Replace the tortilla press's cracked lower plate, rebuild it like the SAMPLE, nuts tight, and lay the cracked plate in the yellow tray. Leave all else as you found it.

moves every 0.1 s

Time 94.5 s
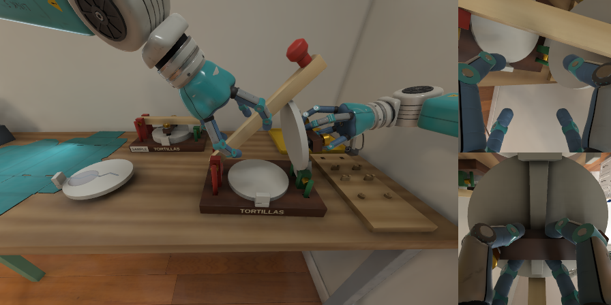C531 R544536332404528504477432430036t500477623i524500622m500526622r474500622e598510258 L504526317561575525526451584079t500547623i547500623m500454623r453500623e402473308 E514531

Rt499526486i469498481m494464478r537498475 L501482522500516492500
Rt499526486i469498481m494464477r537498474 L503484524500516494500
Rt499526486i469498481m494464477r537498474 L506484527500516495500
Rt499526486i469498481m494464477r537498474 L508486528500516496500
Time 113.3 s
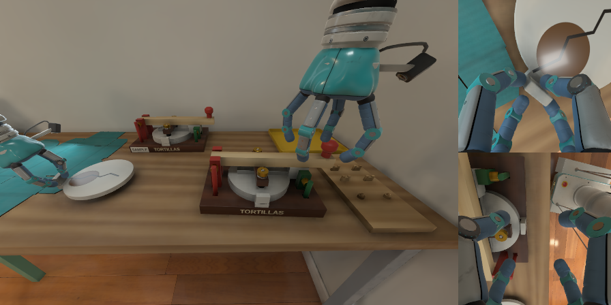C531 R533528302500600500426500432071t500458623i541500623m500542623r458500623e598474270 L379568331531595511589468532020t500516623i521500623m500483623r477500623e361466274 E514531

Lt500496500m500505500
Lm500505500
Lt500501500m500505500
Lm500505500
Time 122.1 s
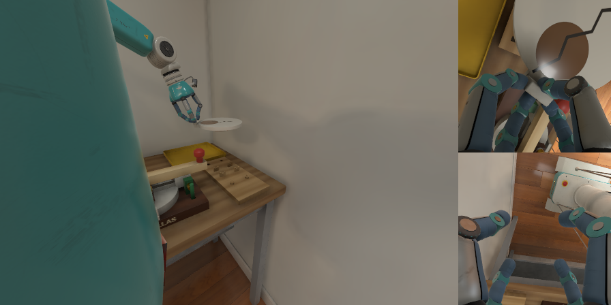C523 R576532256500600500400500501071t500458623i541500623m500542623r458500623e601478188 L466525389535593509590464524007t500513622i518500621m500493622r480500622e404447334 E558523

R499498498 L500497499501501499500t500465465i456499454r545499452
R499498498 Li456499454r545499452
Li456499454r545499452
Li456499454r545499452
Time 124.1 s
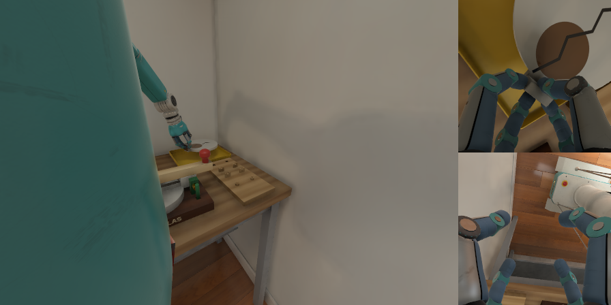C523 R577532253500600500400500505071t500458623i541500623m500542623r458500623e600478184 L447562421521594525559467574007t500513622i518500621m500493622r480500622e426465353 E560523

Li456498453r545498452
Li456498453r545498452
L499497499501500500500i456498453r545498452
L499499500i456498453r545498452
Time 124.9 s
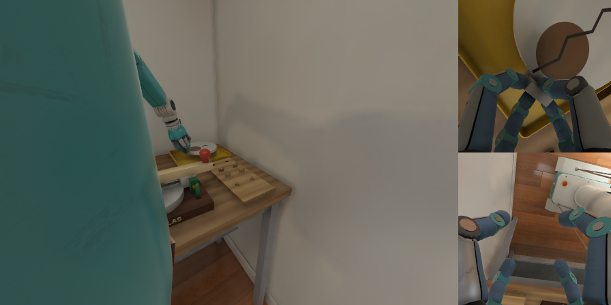C523 R577532253500600500400500505071t500458623i541500623m500542623r458500623e600478184 L445568422521594526559466573006t500513622i518500621m500493622r480500622e427469354 E560523

L499511499i456498453r545498452
L500509499i456498453r545498452
L499504499i456498453r545498452
L499500499i456498453r545498452
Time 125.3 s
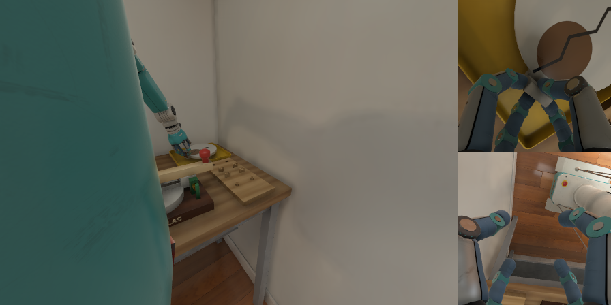C523 R577532253500600500400500505071t500458623i541500623m500542623r458500623e600478185 L445572422522594527559466573006t500512622i518500621m500493622r480500622e428473355 E560523

Lt500466466i456498453r545498452
Li456498453r545498452
L500500500500500500500t500473478i463498470m500533470r538498470
Lt500491495i487499494m500512493r514499494
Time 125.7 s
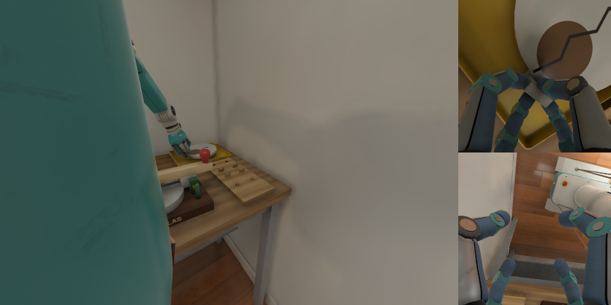C523 R577532253500600500400500505071t500458623i541500623m500542623r458500623e600478185 L445572422522594527559466573006t500512621i518500621m500493622r480500622e428473355 E560523

Lt500501500i501500500m500499500r499500500
Lt500502500i502500500m500498500r498500500
Lt500503500i502500500m500497500r498500500
Lt500504500i503500500m500495500r497500500
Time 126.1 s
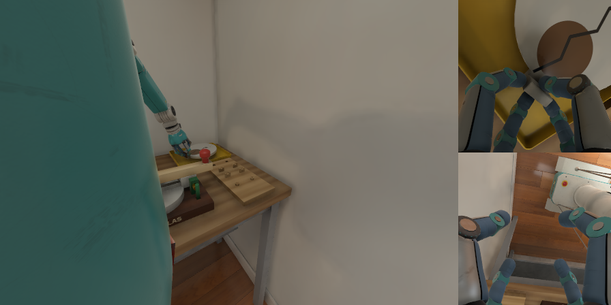C523 R577532253500600500400500505071t500458623i541500623m500542623r458500623e600478185 L445572422522594527559466573011t500515622i521500622m500491623r478500622e428473355 E560523

Lt500515500i514500500m500477499r486500500
Lt500524500i522500500m500470500r478500500
Lt500522501i519500501m500473501r481500501
Lt500513501i510500501r490500501
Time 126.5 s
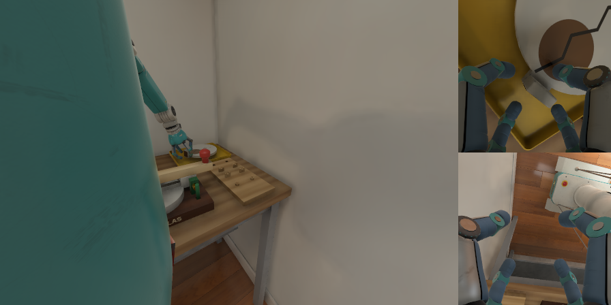C523 R577532253500600500400500505071t500458623i541500623m500542623r458500623e600478185 L445572422522594527559466573058t500537623i539500623m500466623r460500623e428473355 E560523

Lr498500500
Lt500501500r501500500
hold
hold
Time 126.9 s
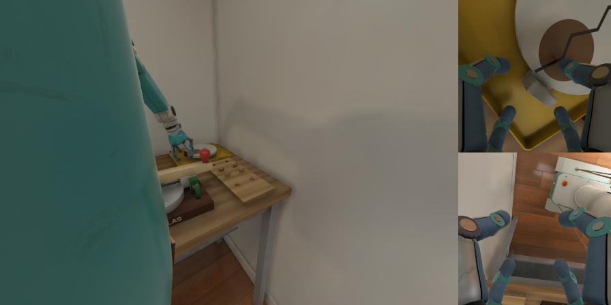C523 R577532253500600500400500505071t500458623i541500623m500542623r458500623e600478185 L445572422522594527559466573070t500542623i542500623m500459624r458500623e428473355 E560523

hold
hold
hold
hold
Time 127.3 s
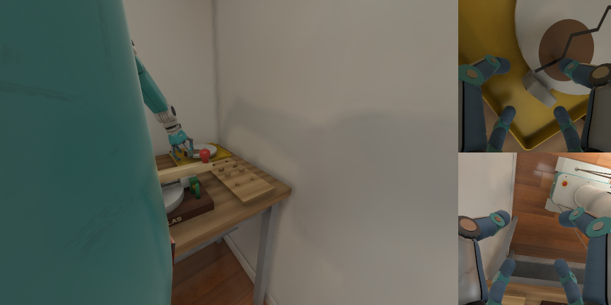C523 R577532253500600500400500505071t500458623i541500623m500542623r458500623e600478185 L445572422522594527559466573070t500542623i542500623m500458624r458500623e428473355 E560523

L499496499
L499486498
L500475494
L503464486
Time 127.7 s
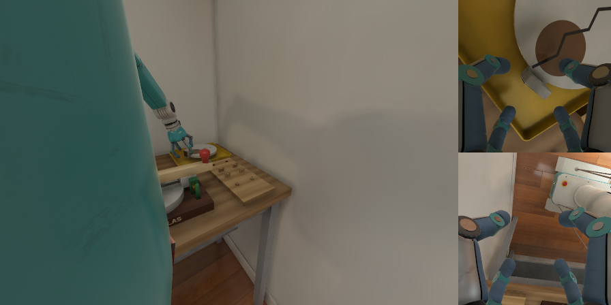C523 R577532253500600500400500505071t500458623i541500623m500542623r458500623e600478185 L445569422522594527559466573070t500542623i542500623m500458624r458500623e426468354 E560523

L508459479
L515460472
L520464467
L523468465
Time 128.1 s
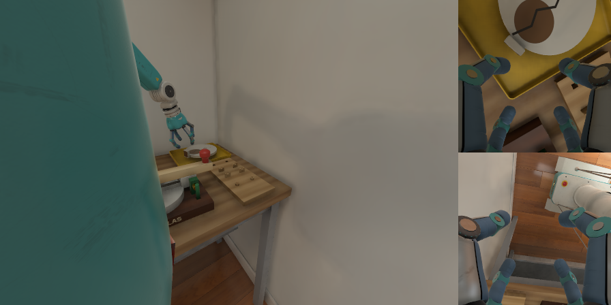C523 R577532253500600500400500505071t500458623i541500623m500542623r458500623e600478185 L451550410521594527559466573070t500542623i542500623m500458624r458500623e416453345 E560523

L525470465
L526472464
L527473463499500499500e486491485
L527475464e488494487
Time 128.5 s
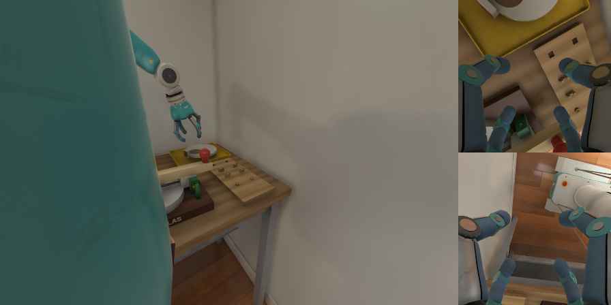C523 R577532253500600500400500505071t500458623i541500623m500542623r458500623e600478185 L463538394521594527559466573070t500542623i542500623m500458624r458500623e408447338 E560523

L524477467e493495491
L518483474e496498495
L513488482
L507494491
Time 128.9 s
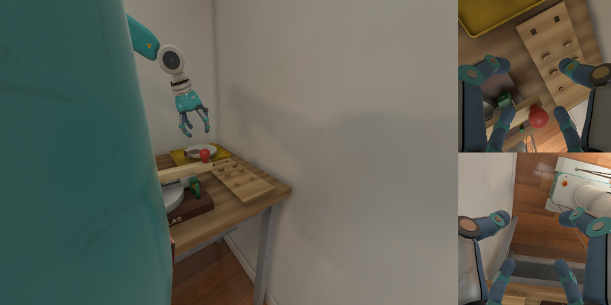C523 R577532253500600500400500505071t500458623i541500623m500542623r458500623e600478185 L471531383521594527558465573070t500542623i542500623m500458624r458500623e406446335 E560523

hold
L500499500500501500500
L499499500
hold
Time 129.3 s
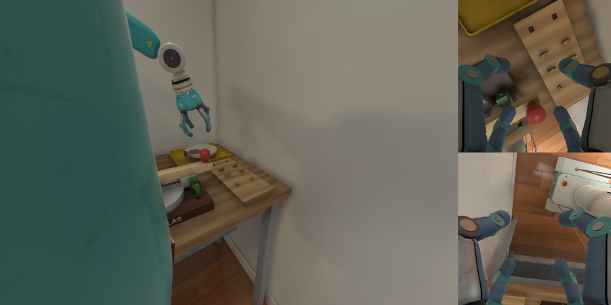C523 R577532253500600500400500505071t500458623i541500623m500542623r458500623e600478185 L472530382522594527559466573070t500542623i542500623m500458624r458500623e406446335 E560523

hold
hold
hold
hold
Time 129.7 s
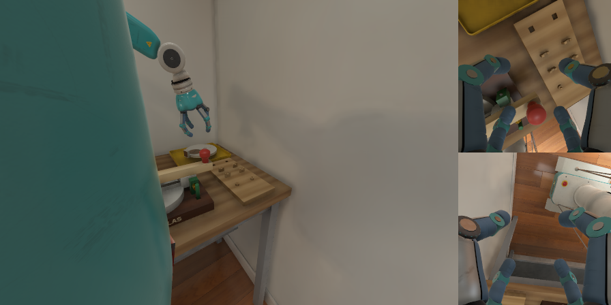C523 R577532253500600500400500505071t500458623i541500623m500542623r458500623e600478185 L472530382522594527559466573070t500542623i542500623m500458624r458500623e406446335 E560523

hold
hold
hold
hold
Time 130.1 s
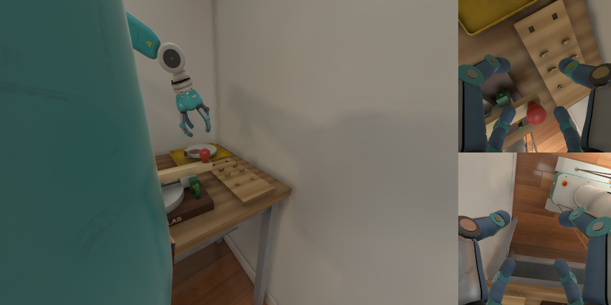C523 R577532253500600500400500505071t500458623i541500623m500542623r458500623e600478185 L472530382522594527559466573070t500542623i542500623m500458624r458500623e406446335 E560523

hold
hold
hold
hold
